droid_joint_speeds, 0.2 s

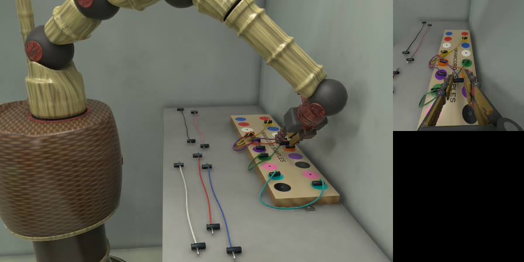R joints 42 52 19 58 43 80 42, 644 -305 82, 20 72 -67, 97 -25 3, 28. Torso joints 207. Base. Camera 55 -1056 475, 35 86 -37, 93 -37 0

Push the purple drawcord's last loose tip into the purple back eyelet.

[0.00, 0.32, -0.14, -0.33, 0.15, 0.14, 0.15, 0.80, 0.000, 0.000, 0.000, 0.00]
